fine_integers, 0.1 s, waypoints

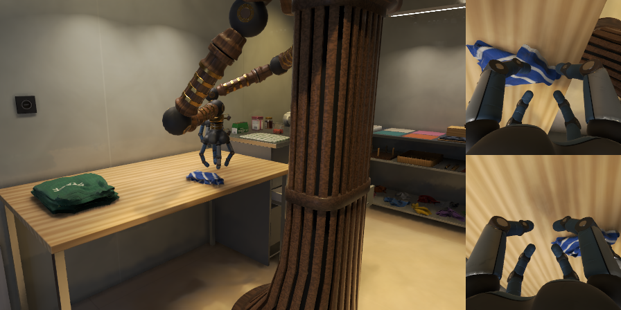R 730 -181 958, 0 0 -100, -42 91 0, 60, tips 0 -40 179, 40 0 179, 0 40 179, -40 0 179. L 521 -20 903, 0 0 -100, -57 -82 0, 75, tips 0 47 179, 48 0 179, 0 -48 179, -47 0 179. Base. Camera -670 1101 1319, 68 -70 -22, -72 -69 0
72974,-18078,95845,-6766,30662,-22,6036,0,-4027,17916,3983,10,17876,2,3969,17890,-3977,5,17878,52116,-2047,90326,-29946,9467,-10,7543,0,4738,17949,4767,16,17916,16,-4765,17918,-4715,2,17938,0,0,0

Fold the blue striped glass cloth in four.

72983,-18105,95827,-6748,30660,-55,6020,0,-4023,17920,3934,10,17907,2,4008,17903,-4017,5,17891,52410,-2157,89960,-29730,10116,7,7325,0,4538,17949,4567,16,17916,16,-4565,17918,-4515,2,17938,-23,-25,1
